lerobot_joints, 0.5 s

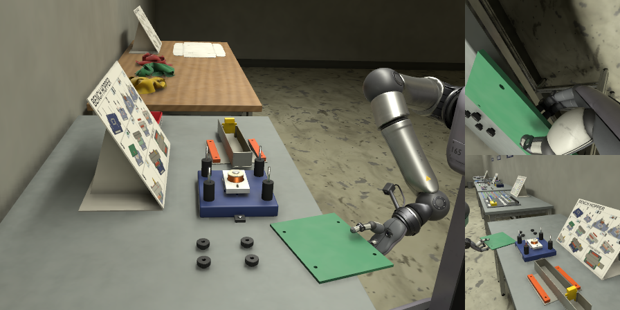R joints 109 -9 46 106 -142 -80 -39, 514 83 2, 98 -5 21, 21 1 -98, 30, tips 13 18 104, 20 61 105, 5 60 105, -8 34 55. Torso joints 634. Base. Camera 1088 725 522, -38 -84 -38, -92 40 4
{"j1.pos": 109.2, "j2.pos": -9.1, "j3.pos": 46.1, "j4.pos": 105.5, "j5.pos": -142.2, "j6.pos": -80.0, "j7.pos": -39.4, "grip.pos": 37, "thumb_x.pos": 12.9, "thumb_y.pos": 17.9, "thumb_z.pos": 104.1, "index_x.pos": 20.1, "index_y.pos": 60.7, "index_z.pos": 105.3, "middle_x.pos": 4.9, "middle_y.pos": 60.3, "middle_z.pos": 105.1, "ring_x.pos": -8.3, "ring_y.pos": 33.6, "ring_z.pos": 55.4, "t1.pos": 634.0, "forward.pos": 0.0, "left.pos": 0.0, "turn_left.pos": 0.0}

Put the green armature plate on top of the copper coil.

{"j1.pos": 109.2, "j2.pos": -9.0, "j3.pos": 46.1, "j4.pos": 105.4, "j5.pos": -142.3, "j6.pos": -79.7, "j7.pos": -39.5, "grip.pos": 26, "thumb_x.pos": 12.9, "thumb_y.pos": 21.9, "thumb_z.pos": 104.1, "index_x.pos": 20.1, "index_y.pos": 55.7, "index_z.pos": 105.3, "middle_x.pos": 4.9, "middle_y.pos": 55.3, "middle_z.pos": 105.1, "ring_x.pos": -8.3, "ring_y.pos": 33.7, "ring_z.pos": 55.3, "t1.pos": 633.9, "forward.pos": -0.2, "left.pos": 0.0, "turn_left.pos": 0.0}
